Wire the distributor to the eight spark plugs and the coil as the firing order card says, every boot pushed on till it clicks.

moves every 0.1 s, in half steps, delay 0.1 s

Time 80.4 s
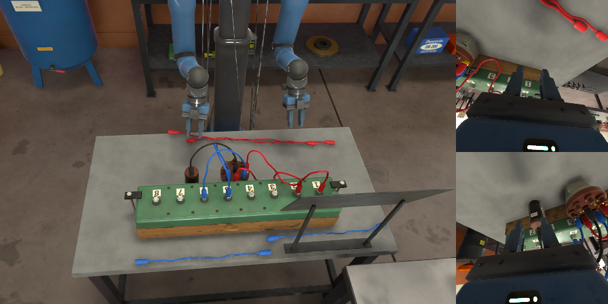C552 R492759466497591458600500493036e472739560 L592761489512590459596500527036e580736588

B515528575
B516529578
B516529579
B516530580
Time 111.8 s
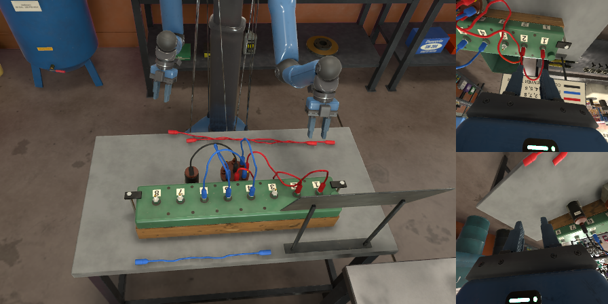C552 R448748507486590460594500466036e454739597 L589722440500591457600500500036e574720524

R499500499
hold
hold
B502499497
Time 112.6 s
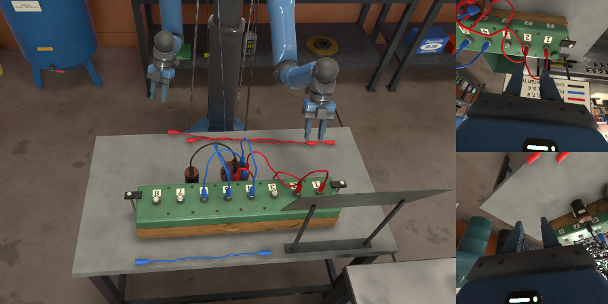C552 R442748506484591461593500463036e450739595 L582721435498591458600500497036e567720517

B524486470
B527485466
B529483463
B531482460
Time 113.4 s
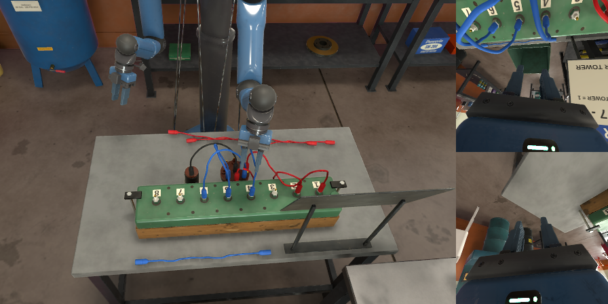C552 R403749503476590465583500444036e431739589 L525722404490591459597500476036e530720489

B535480456
B534480457
B532481460
B529483463
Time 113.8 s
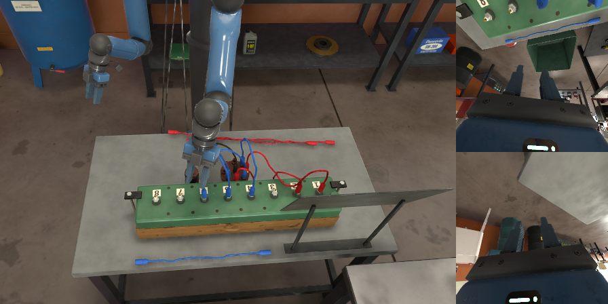C552 R378749505472591469575500433036e417739586 L484722390485591461593500463036e501720474

B527485466
B524487470
B520488474
B516491479
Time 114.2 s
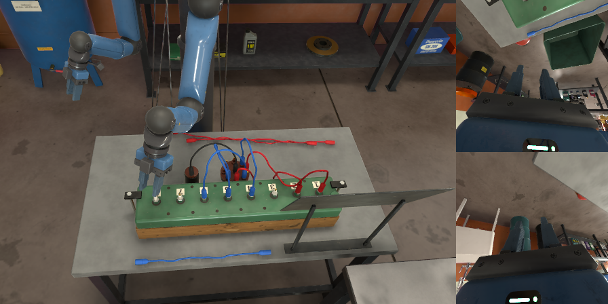C552 R358749509468591472567500426036e406739586 L452722384481591463589500454036e478720465

B512493485
B508496491
hold
hold
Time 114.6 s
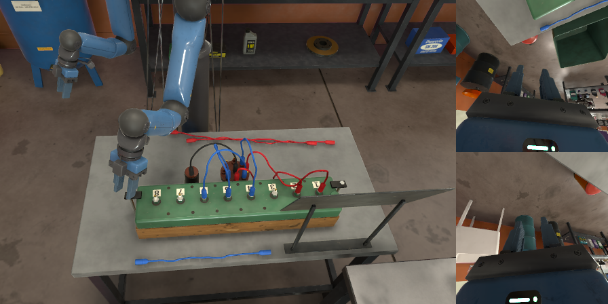C552 R349749511467591473563500423036e401739586 L437722382479591464586500450036e467720462

hold
hold
hold
hold
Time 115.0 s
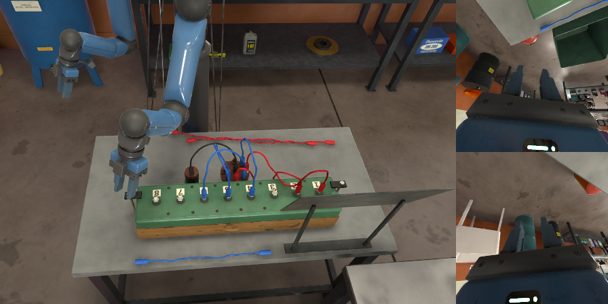C552 R350749512467590473563500423036e401739586 L438722382479591464586500449036e467720462

hold
R500508500e500508500 L500508500e500508500
R501520501e500522500 L503520500e500522500
R501534501e500536500 L503534500e500536500
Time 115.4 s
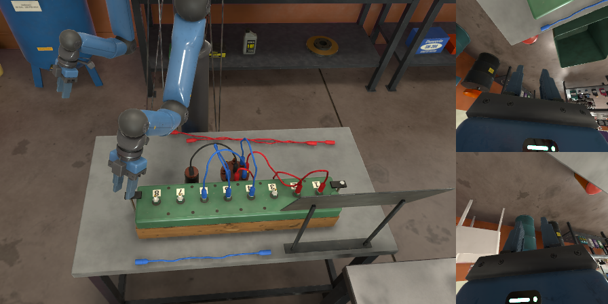C552 R349750511467591473563500423036e401740586 L437722382479591464586500449036e467721462

R500544500e501542501 L500546500e500544503
R500552500e503542506 L499552501e501546504
R500550500e501542504 L499548501e501544504
R500542500e500542500 L500540500e500542500
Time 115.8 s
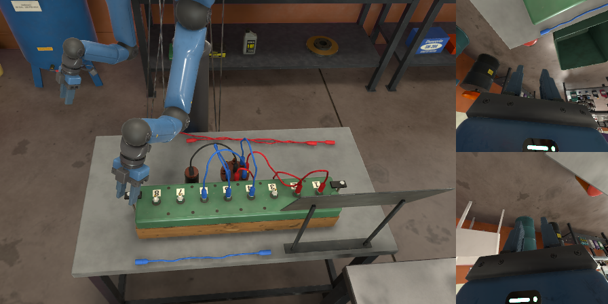C552 R350759512467591473563500423036e401748587 L437732382479591464586500449036e467730463

R500538500e499542499 L500538500e499540499
R500540500e500542500 L501540499e500540500
R500540500e500540500 L500540500e500540500
R500538500e499540499 L500538500e500540500
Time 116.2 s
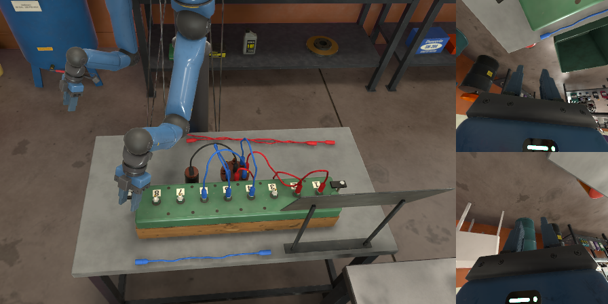C552 R350770512467591473563500423036e401760587 L437743382479591464586500449036e467741463

R500536500e499540499 L500538500e499540499
R500530500e497540494 L500530500e499536496
R500516500e496530493 L500516500e499524493
hold
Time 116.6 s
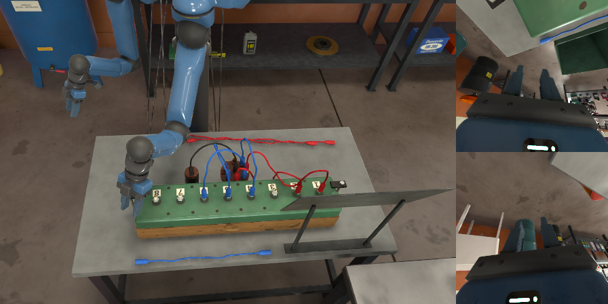C552 R350777511467591473563500423036e401767586 L437750382479591464586500449036e467747462

hold
R501502501
hold
hold
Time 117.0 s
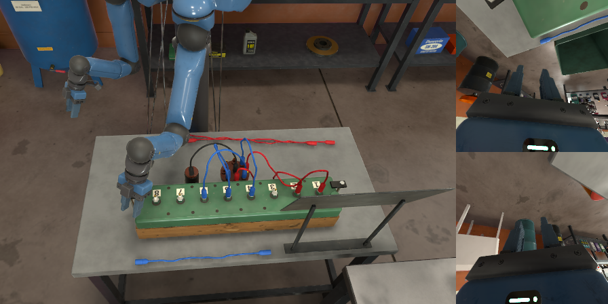C552 R350777511467591473563500423036e401768586 L437750382479591464586500449036e467748462

L500500497501494499500
L502502493503486500500
L502516484506474500500
L505532476510462499500
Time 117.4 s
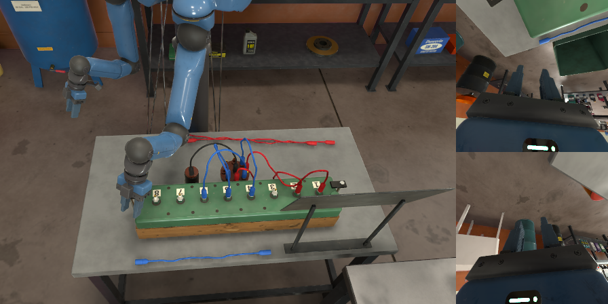C552 R350777511467591473563500423036e401768586 L438751380482591464590501456036e466748461

L506546472514452497500
L506554472518444499500
L508552476523440500500
L507544482525442503500
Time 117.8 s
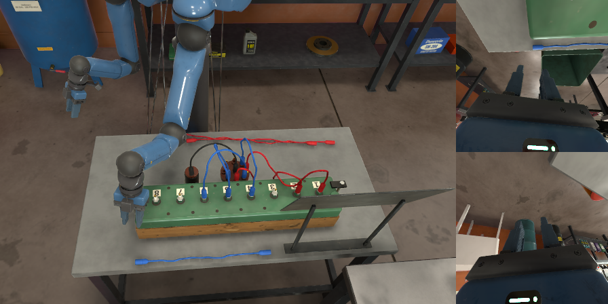C552 R350777511467591473563500423036e401768586 L439761375496596471600503493036e463743457

L507538487531444506500
L507532493532446511500
L506528494532446513500
L504528496531446515500
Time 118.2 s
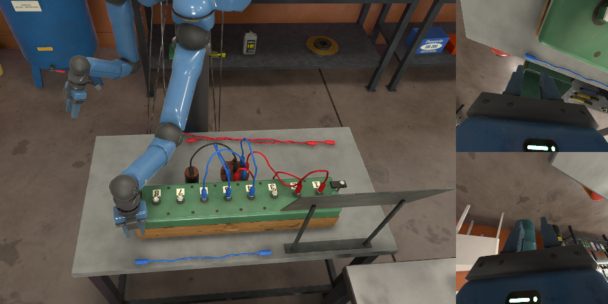C552 R350777511467591473563500423036e401768586 L440770372498600494593504536036e463734448

L504528493528446518500
L503530492525446520500
L502532490524444522500
L499532487521444524500
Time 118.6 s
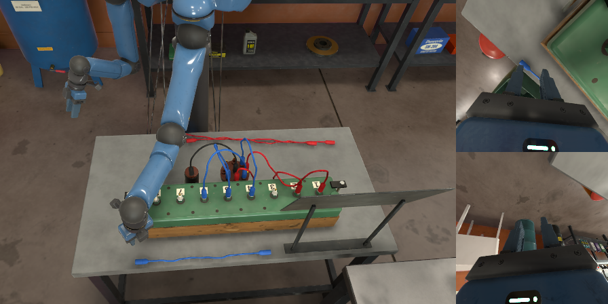C552 R350777511467591473563500423036e401768586 L441776370483598512570503572036e468726441

L499530487516442526500
L499528487514442526500
L497528486512444527500
L499526484508444528500
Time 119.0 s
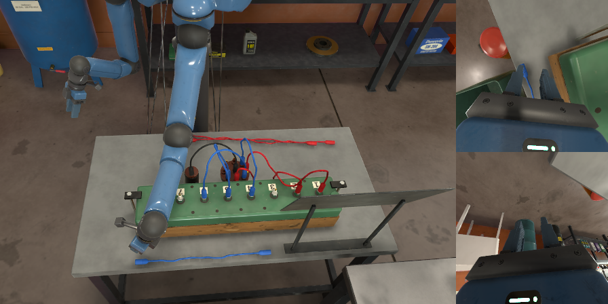C552 R350777511467591473563500423036e401768586 L441783368463592513537502593036e473726440

L500526486505444528500
L500528486504450527500
L500532489500460523500
L500536492498470516500
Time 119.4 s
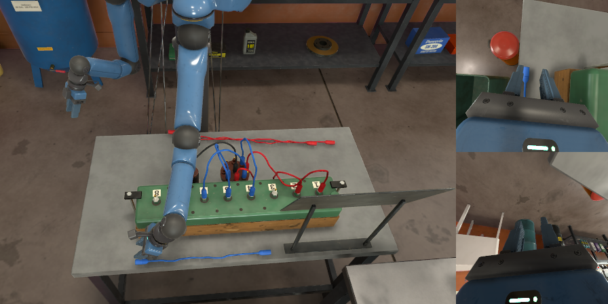C552 R350777512467591473563500423036e401768586 L440789364440580496492500600036e480737447

L500528494498484507500
L500514497
L501506501
hold
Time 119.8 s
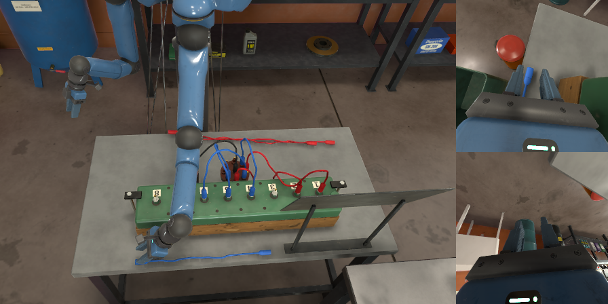C552 R350777511467591473563500423036e401768586 L440795363437577489482500598036e480739449

hold
L500500500
hold
hold
L501506499500500503500
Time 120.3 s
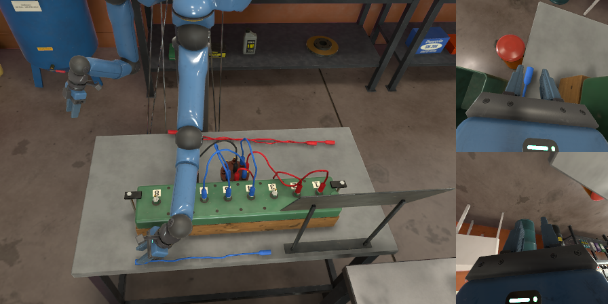C552 R350777511467591473563500423036e401768586 L440795363437577489482500598036e480739449

L503514497500498503500
L503524494
L503534494499496501500
L503536497
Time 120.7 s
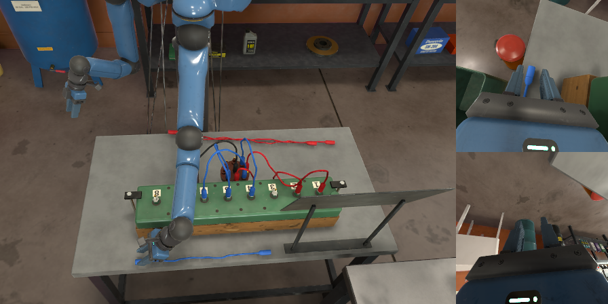C552 R350777511467591473563500423036e401768586 L441800362436576487480500598036e480737447

L501534499499496501464
L501522499
L500512500501498501500
L501504499
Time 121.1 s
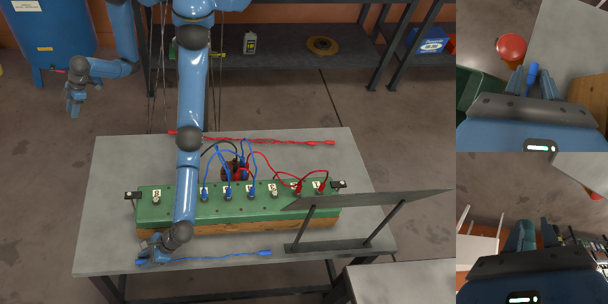C552 R350777511467591473563500423036e401768586 L441806362435575486478500598025e481735446

hold
hold
hold
L499496501
L499492501
